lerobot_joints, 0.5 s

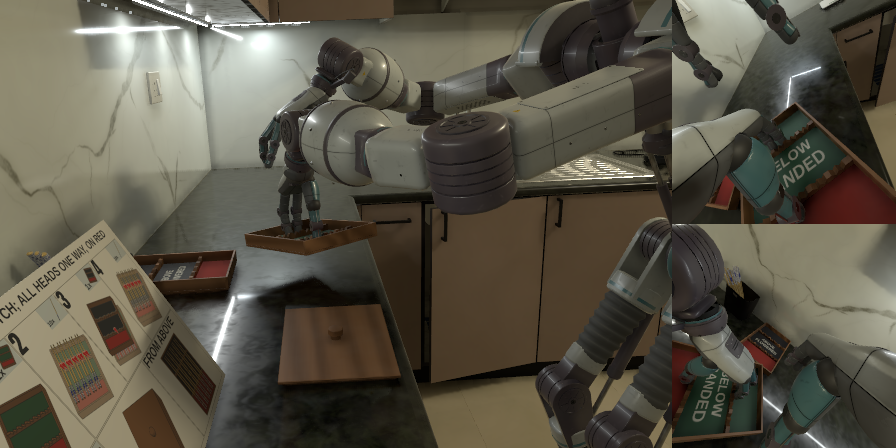R joints 74 65 -40 121 -124 82 -135, 677 -332 1067, 0 0 -100, 100 0 0, 119, tips 21 -14 152, 30 130 154, 6 130 155. L joints 98 13 -83 87 74 -64 2, 686 -212 921, -7 13 -99, -33 93 14, 97, tips 21 1 153, 34 -118 155, 9 -116 155. Torso joints 471. Base. Camera 839 995 1284, -18 -94 -28, -98 19 -4
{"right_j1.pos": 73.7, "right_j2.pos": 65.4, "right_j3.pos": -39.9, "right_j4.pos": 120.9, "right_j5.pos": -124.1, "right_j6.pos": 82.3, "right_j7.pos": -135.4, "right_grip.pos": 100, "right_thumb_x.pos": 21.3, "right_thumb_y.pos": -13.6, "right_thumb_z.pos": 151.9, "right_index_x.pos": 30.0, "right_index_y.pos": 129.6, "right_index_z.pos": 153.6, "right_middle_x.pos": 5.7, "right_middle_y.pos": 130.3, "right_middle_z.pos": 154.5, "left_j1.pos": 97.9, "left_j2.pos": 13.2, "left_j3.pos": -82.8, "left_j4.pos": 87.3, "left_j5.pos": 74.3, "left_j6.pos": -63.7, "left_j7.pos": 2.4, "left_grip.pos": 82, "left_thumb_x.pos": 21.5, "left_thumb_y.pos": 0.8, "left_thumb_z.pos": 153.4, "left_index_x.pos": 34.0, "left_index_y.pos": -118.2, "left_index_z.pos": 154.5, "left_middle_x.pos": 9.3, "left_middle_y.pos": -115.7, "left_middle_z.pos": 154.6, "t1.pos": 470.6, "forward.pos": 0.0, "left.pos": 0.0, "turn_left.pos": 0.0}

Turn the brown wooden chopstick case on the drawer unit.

{"right_j1.pos": 73.6, "right_j2.pos": 65.4, "right_j3.pos": -39.9, "right_j4.pos": 120.9, "right_j5.pos": -124.1, "right_j6.pos": 82.2, "right_j7.pos": -135.4, "right_grip.pos": 100, "right_thumb_x.pos": 21.2, "right_thumb_y.pos": -13.5, "right_thumb_z.pos": 151.9, "right_index_x.pos": 30.0, "right_index_y.pos": 129.5, "right_index_z.pos": 153.6, "right_middle_x.pos": 5.7, "right_middle_y.pos": 130.2, "right_middle_z.pos": 154.5, "left_j1.pos": 90.6, "left_j2.pos": 14.5, "left_j3.pos": -81.5, "left_j4.pos": 83.9, "left_j5.pos": 81.3, "left_j6.pos": -54.4, "left_j7.pos": -23.5, "left_grip.pos": 69, "left_thumb_x.pos": 23.0, "left_thumb_y.pos": -32.9, "left_thumb_z.pos": 152.9, "left_index_x.pos": 32.8, "left_index_y.pos": -101.4, "left_index_z.pos": 155.6, "left_middle_x.pos": 9.0, "left_middle_y.pos": -100.0, "left_middle_z.pos": 153.4, "t1.pos": 471.4, "forward.pos": 0.0, "left.pos": 0.0, "turn_left.pos": 0.0}
